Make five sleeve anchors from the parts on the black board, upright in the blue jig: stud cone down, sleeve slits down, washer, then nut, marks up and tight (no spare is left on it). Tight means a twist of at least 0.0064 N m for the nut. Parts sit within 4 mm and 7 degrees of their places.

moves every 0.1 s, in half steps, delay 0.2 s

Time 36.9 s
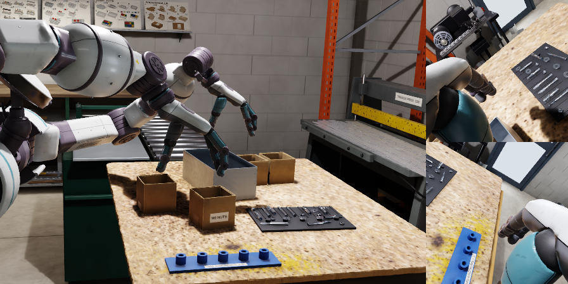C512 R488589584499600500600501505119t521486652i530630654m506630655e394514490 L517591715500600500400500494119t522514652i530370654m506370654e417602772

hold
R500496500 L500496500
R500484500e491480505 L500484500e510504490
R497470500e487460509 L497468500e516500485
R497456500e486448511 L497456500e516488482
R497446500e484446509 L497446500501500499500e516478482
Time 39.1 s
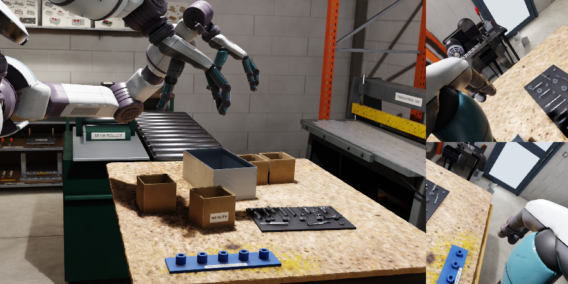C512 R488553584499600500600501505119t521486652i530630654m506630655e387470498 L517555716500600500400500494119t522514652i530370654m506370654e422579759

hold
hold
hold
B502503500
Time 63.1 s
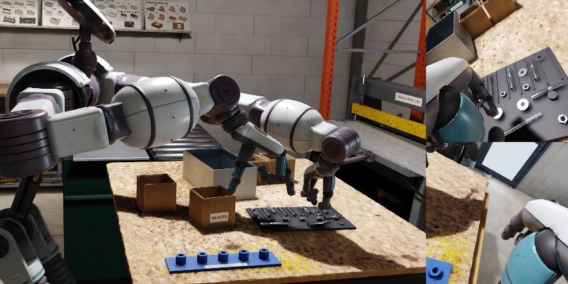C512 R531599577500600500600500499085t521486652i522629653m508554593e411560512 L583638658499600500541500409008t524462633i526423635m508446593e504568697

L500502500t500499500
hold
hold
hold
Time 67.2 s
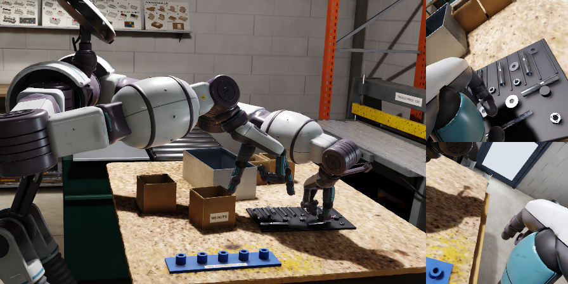C512 R532599577500600500600500499085t521486652i522629653m508554593e411560512 L584647662499600499542500409008t524462633i527422635m508446593e504574698

L500514500
L500510500
hold
L500506500i499499501
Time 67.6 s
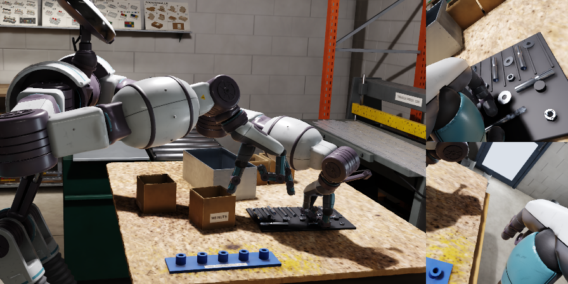C512 R531599577500600500600500499085t521486652i522629653m508554593e411560512 L585651662500600499542500409008t524462633i527422635m508446593e503576697

hold
hold
hold
Lt500499500i500500501
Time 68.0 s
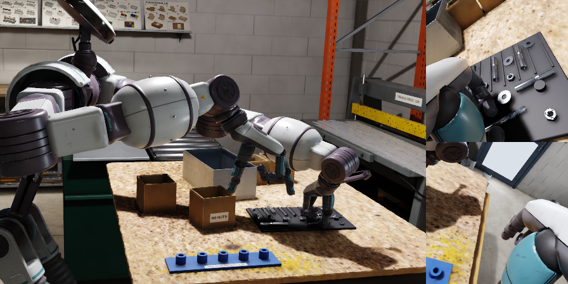C512 R531599577500600500600500499085t521486652i522629653m508554593e411560512 L585651662500600500542500409007t524462633i526423634m508446593e503576697

L500504500t500495500i500503501
hold
L500502500i500504501
Lt500497500i500504501
Li500504501
Lt500497500i500504501
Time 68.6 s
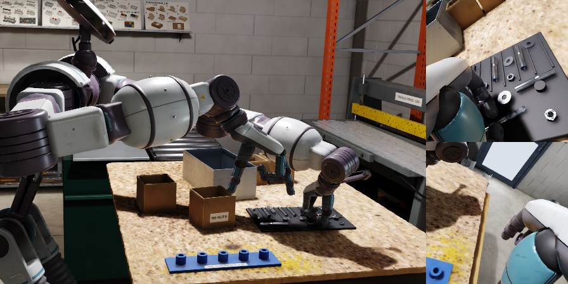C512 R531599577500600500600500499085t521486652i522629653m508554593e411560512 L585651663500600500542500409001t524457633i527426635m508446593e503576697

Lt500497500i500504501
Lt500496500i500504501
Lt500500499i500500499
Lt500498498i500501498m500500498
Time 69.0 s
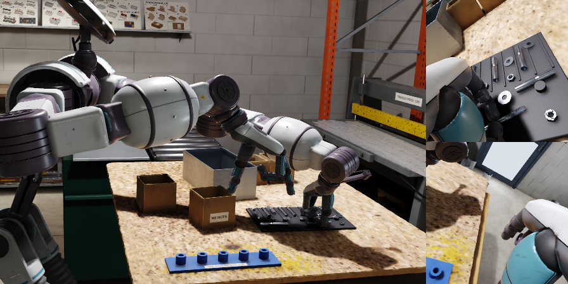C512 R531599577500600500600500499085t521486652i522629653m508554593e411560512 L585651663500600500542500409000t524454634i527431635m509446593e503576697

L501504499i501502498m500501496
hold
L500500500m500500496
Lt501498499i500502500m500500496
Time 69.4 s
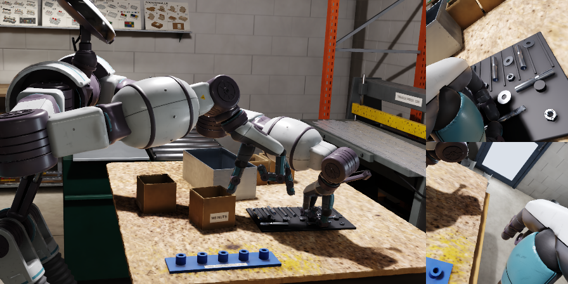C512 R531599577500600500600500499085t521486652i522629653m508554593e411560512 L585651662500600499542500409000t524454633i528431634m509446590e503576697

Lm500500496
Lm500500496
Lt500497499i500502499
Lm500499498
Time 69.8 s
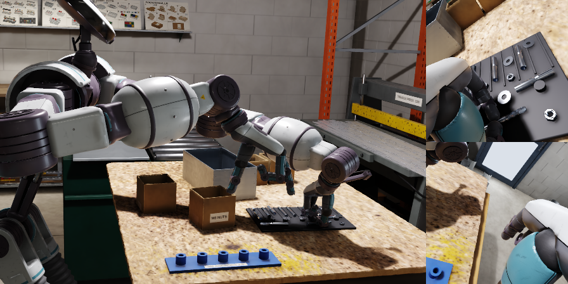C512 R531599577500600500600500499085t521486652i522629653m508554593e411560512 L585651662500600499542500409000t524454632i528432635m509446585e503576697

hold
hold
Rt500503501i499490502 L500496500
Rt500506501i499486502 L500492500
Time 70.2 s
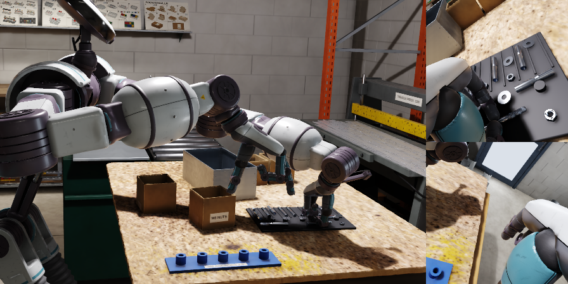C512 R531599577500600500600500499085t521486652i522629653m508554593e411560512 L585651662500600499542500409000t524453632i527432635m509445583e503576697

Rt500509501i500485501 L500484500
Rt500510500i500488500 L500478500t501497499i501504498m500500498
Rt500510500i500490500 L499462501
R501500501t500510500i500490496 L494450500500504500500m500499497
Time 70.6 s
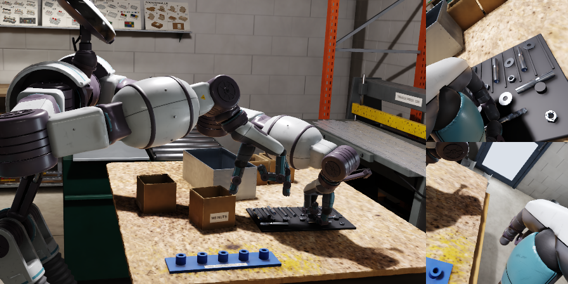C512 R532599577500600500600500499069t522494653i521613654m508554593e411560512 L585649662500600499542500409000t524453632i527432635m509445583e504574699

R505498511503496500500t500511500i501490490 L487444501502512493500
R509498524506492497500t500510499i502490485 L479448504503520489500e523444586
R512496530507492496500t500510494i503491485 L474446505502524487500
R517494542510488496500t501511487i502491491 L469442505502530487500e513450587
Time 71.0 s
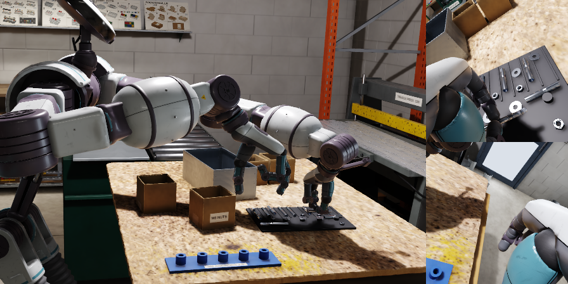C512 R532599579500600502600500501049t522507653i522598647m508554593e412560512 L583639662503600500536499407000t524453633i528432635m509444579e508565711

R528492562516482493500t502511482i501491497 L463434504502536482500e511458597
R537490580520478492500t501509486i501490499 L459430506502542476500e505452599
R542488595524474491500t501508493i501490500 L462436506501546475500e498444595
R546484602527472488500t501509498i501495500 L466448507498550474500e494444590
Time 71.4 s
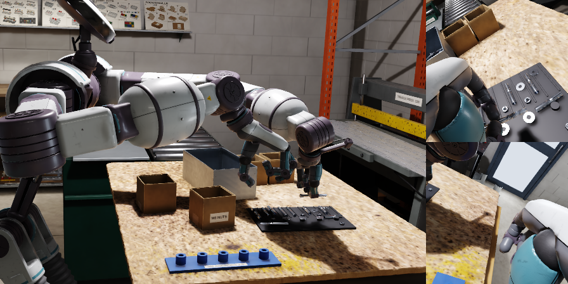C512 R537597590503599511599495512028t524522637i525586636m508554593e419561514 L577626663517599500513498401000t524453633i528432635m509444579e510555731

R548488603529470490500t500508499i500496500 L471466508495550474500e491456590
R550486603530470491500t500506500i500498500 L477470508492550474500e487464592
R552486605530470494500t500507500 L480472508490550474500e483470596
R552486605530472494500t500499499i500498499 L480476511488550476500e478478600
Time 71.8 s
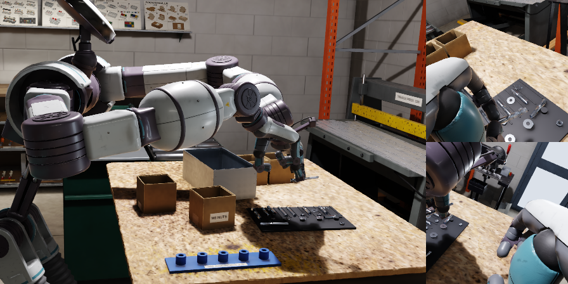C512 R547594612506595530594485530014t524532633i526578635m508554593e432563518 L570615664535593489476498403000t524453633i528432635m509444579e509544750

R550490603528472495500t500498500i500499500 L481476512485550475500e474488607
R546488596527474497500t500501500 L483472511482550478500e468494612
R540492583526476498500 L484476512481550480500e462506615
R535490569523480498500t500504500 L486474511478550479500e457516617
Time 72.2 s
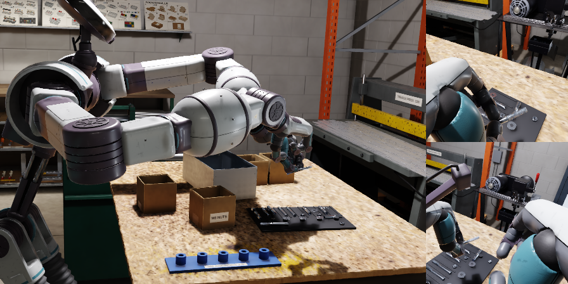C512 R558591635500587549585474545012t524534633i526577635m508554593e450568526 L566609665543584467442498419000t524453633i528432635m509444579e504541771

R527494552517486498500t500503499i500497499m500500499 L486476511475550482500e451524617
R516500537510490499500t500500499i500501500m500501500 L487480509475548485500e450532607
R508496517t500501500m500500501 L491478508478542488500
Ri500501500m500500501 L493482507480534491500
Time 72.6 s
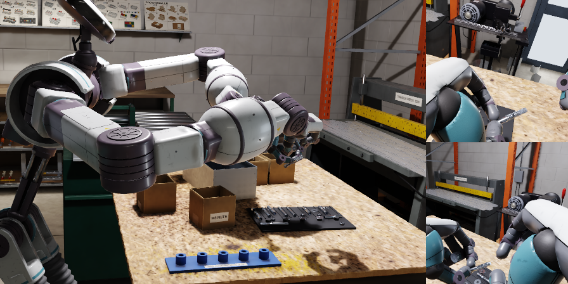C512 R564589648494580560579467552007t524538633i526576635m508554592e460573533 L563604666537571441417497445000t525453633i528432635m509444579e494544794

L496490507485524492500
Rt500501500 L498494504490518495500
hold
L504500502497502500500
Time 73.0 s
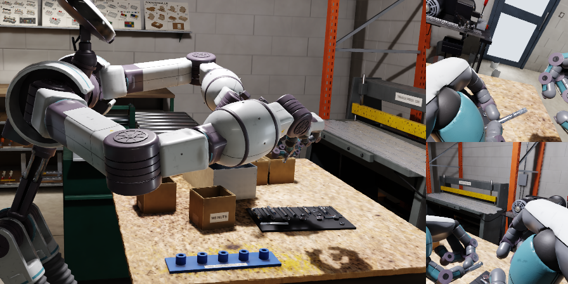C512 R564589650493579561578466553007t524538633i526577635m508554593e460573533 L560599666527562426406498465000t525453633i528432635m509444579e488549805

L503500500497500500500
hold
hold
R495502518501500499500
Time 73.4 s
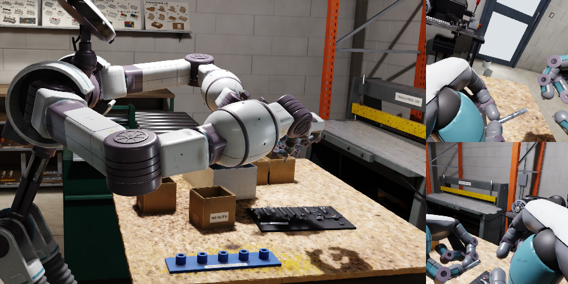C512 R565589650493579561578466553006t524539633i526577635m508554593e460573533 L560599666525560424405498468000t525453633i528432635m509444579e487550806

R490506534500502497500
R490514542
R490516539
R492522532
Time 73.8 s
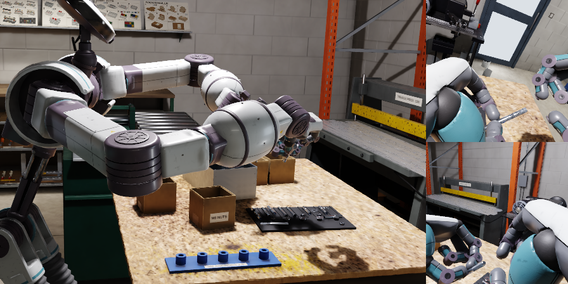C512 R563590654495579561578465552006t524539633i526577635m508554593e462574534 L561599666525560424405498468000t525453633i528432635m509444579e487550806

R494520522
R495512513
hold
hold
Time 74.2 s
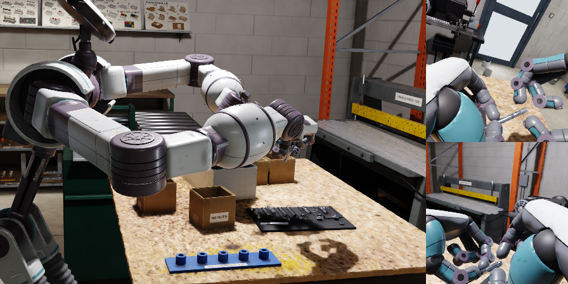C512 R562594660495579561578465552006t524539633i526577635m508554593e463575536 L561599666525560424405498468000t525453633i528432635m509444579e487550806

hold
Rt500501500i500499500
R501502499t500505500i500495500
hold
Rt500504500i501495500
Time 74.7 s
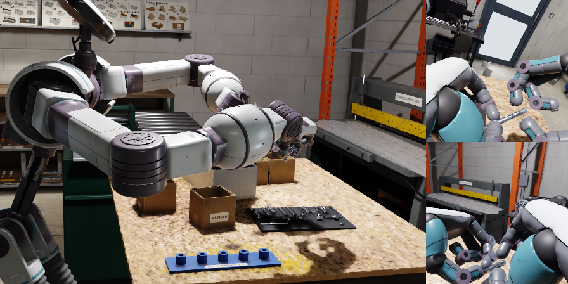C512 R562594661495579561578465552004t524540633i526576635m508554593e463575536 L561599666525560424405498468000t525453633i528432635m509444579e487550806

Rt500503500i501495500
Rt500503500i501495500
Rt500503500i500498500
Rt500500499i500499499m500500499
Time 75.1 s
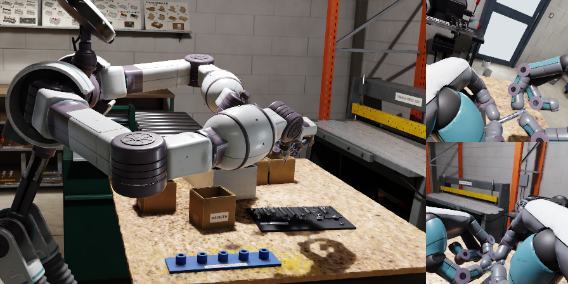C512 R562594661495579561578465552000t524545633i528570636m508554593e463575536 L561599666525560424405498468000t525453633i528432635m509444579e487550806

Rt501503497i501496497m500500496
Rt501506496i501493496
Rm500500496
Rt501507497i501493497m500500496
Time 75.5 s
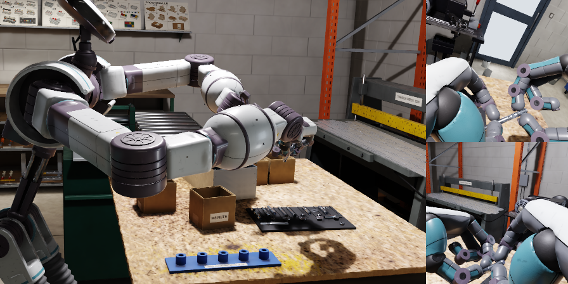C512 R562594661495579561578465552000t524545632i528569635m508555590e463575536 L561599666525560424405498468000t525453633i528432635m509444579e487550806

Rm500500496 Lt501498500m500500499
Rm500500496
Rt501507497m500500496
Rm500500496
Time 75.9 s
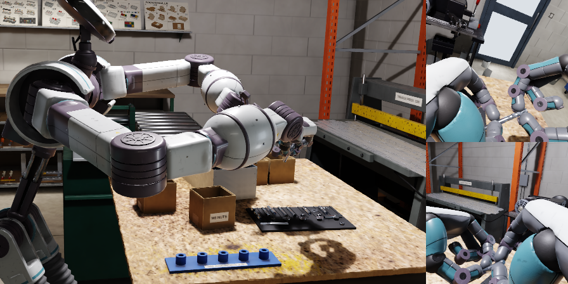C512 R562594661495579561578465552000t524546632i527568635m509555585e463575536 L561599666525560424405498468000t525454633i528432635m509444579e487550806

hold
Rm500500496
Lt500499500i500501500
Lt500501500i500499500
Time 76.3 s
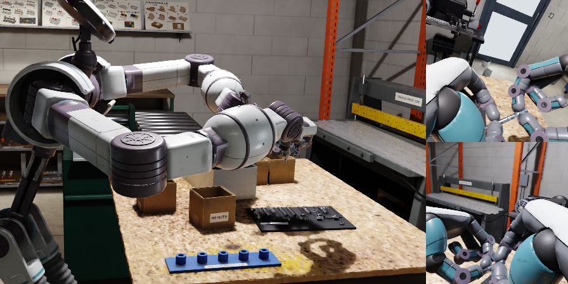C512 R562594661495579561578465552000t524546632i527568635m509555581e463575536 L561599666525560424405498468000t525454633i528432635m509444578e487550806

hold
Lt500502500i500499500
Li500498500
Lt500503500i499496500
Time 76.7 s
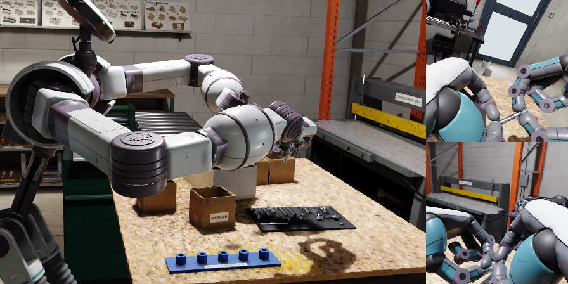C512 R562594661495579561578465552000t524546632i527568635m509555579e463575536 L561599666525560424405498468000t525455633i528431635m509444578e487550806

Lt500506500i499492500m500501504
Li499493500m500502508
Li499495500m500502509
Lm500500509
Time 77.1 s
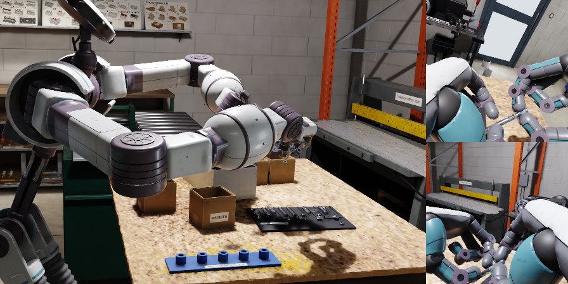C512 R562594661495579561578465552000t524546632i527568635m509555579e463575536 L561599666525560424405498467005t525460633i527424635m509445582e487550806

hold
Lm500499504
Lm500500502
L498496504
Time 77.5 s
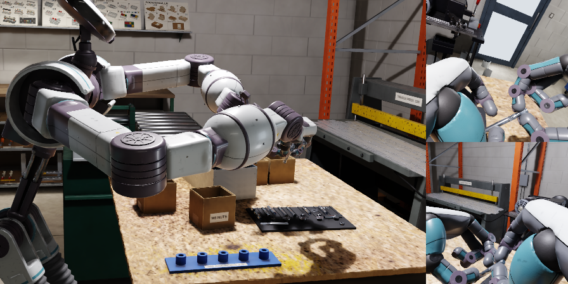C512 R562594661495579561578465552000t524546632i527568635m509555579e463575536 L561599666525560424405498468008t525462633i526422635m509446592e487550806

L494484520e485484517
R500500497 L488472536503504500500e471470533
R499500479499498499500e490496493 L489478538510518502500e465458536
R493504457496494498500 L492494527517534503500e468446527
R469508438489484494500 L500510508523546504500e483426499
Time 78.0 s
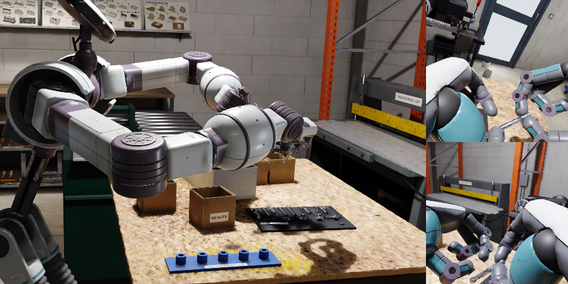C512 R562594660495579561578465552000t524546632i527568635m509555579e462575535 L559596671523561424405498470007t525462633i526422635m509446592e483545812

R443514430485476492500 L503524492525552504500e500410470
R438512434485474492500 L506524486523546501500e509410454
R442508444485476492500e478500488 L506518489518538499500e509414448
R448504453486478494500e464492479 L504514493518534499500e509420442
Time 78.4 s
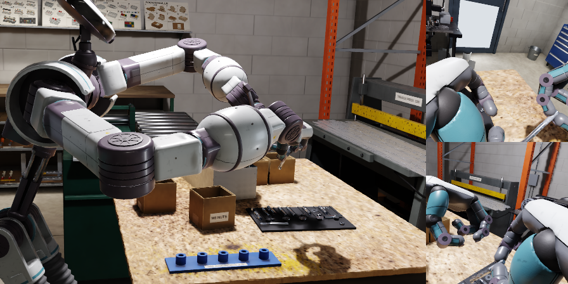C512 R556596649492583555571466562000t524546632i527568635m509555579e456575531 L557598673501572430400499498007t525462633i526422635m509446592e481533810

R448510456486478494500e463492478 L506518495517532498500e513458455
R449508455486478494500e467490479 L505518490516532496500e520518484
R449510455486478494500e469490482 L502520490516532496500e523566504
R445508450486478494500 L502520490517536495500e527582505
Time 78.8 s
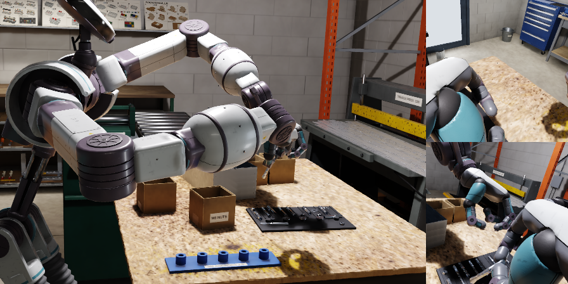C512 R544598638490589545558469575000t524546632i527568635m509555579e447574526 L558602671485580442403499524007t525462633i526422635m509446592e483519800

R431510438483472491500 L502524487520546492500e531576490
R417512427482468487500 L499530484522554488500
R412514418482466484500 L498532480522556485500
R411514417485464481500 L498532480520554481500
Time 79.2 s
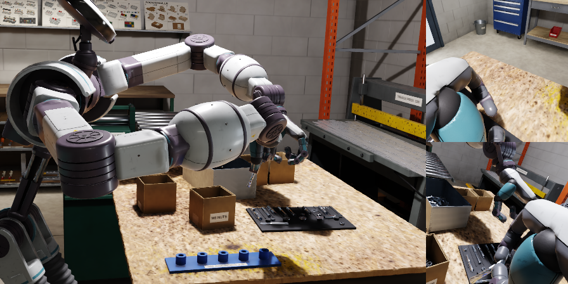C512 R529601624489594531539475589000t524546632i527568635m509555579e434571519 L558608670474589462415498553007t525462633i526422635m509446592e491537798

R409516418486464483500 L496534481519554479500e530534458
R411516419486466483500 L496536484518554481500e528530457
R409516421485466481500 L495540480515554478500e527532456
R412524421486464480500 L494548476513554476500e525536457
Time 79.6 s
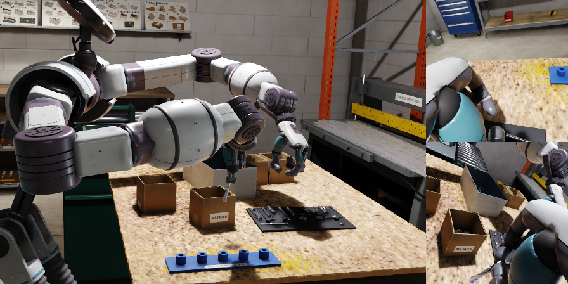C512 R511604606497598520513481597000t524546632i527568635m509555579e415566513 L557616667476596486443498582007t525462633i526422635m509446592e497546790

R417534427488464481500 L494550470511554476500e523536457
R430552437491468484500 L494558470509550478500e520540462
R452560455493476487500 L497560476506540480500e515536469
R473564474496486493500 L498558486505526487500e511532479
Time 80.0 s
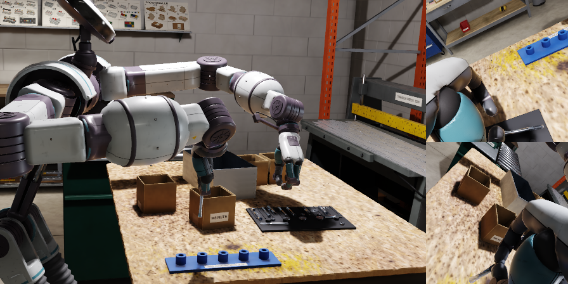C512 R493610590509599512486489598000t524546632i527568635m509555579e394559511 L556626662491600502478496598007t525462633i526422635m509446592e502554781

R489552491497494497500 L499550493502512493500e505526490
R497536500 L501538499e502518496
R500518503 L500520500500500500500
L499504501
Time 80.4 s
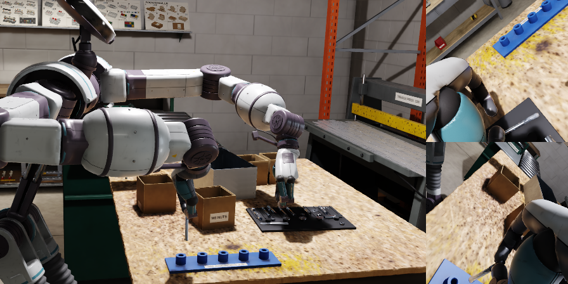C512 R488621585514598511477492597000t524546632i527568635m509555579e390558511 L556637659500600505494495600007t525462633i526422635m509446592e503559778

hold
hold
R499500499
R499504499501498501500
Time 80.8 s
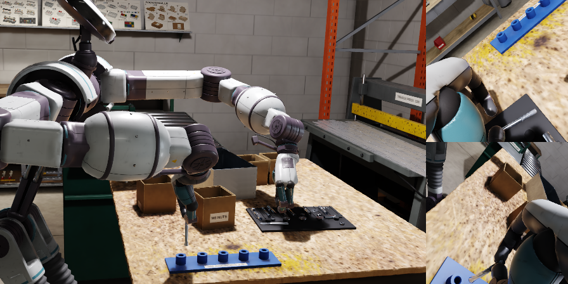C512 R488623586514598511477493597000t524546632i527568635m509555579e391558511 L556639659500600505494495600007t525462633i526422635m509446592e503560778

R496508498503498503500
R494510497
R494510497501500501500
R493510498501500501500
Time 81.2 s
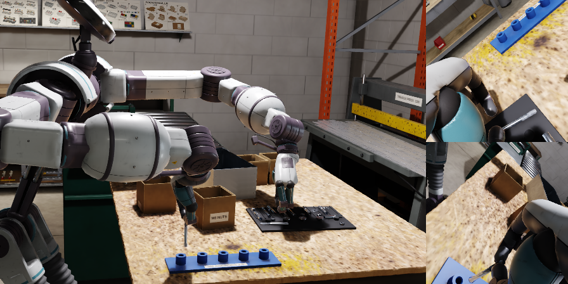C512 R487624585512599512476491597000t524546632i527568635m509555579e391558511 L556639659500600505494495600007t525462633i526422635m509446592e503560778

R493510498 L500500500
R494510497
R496510498
R496510498
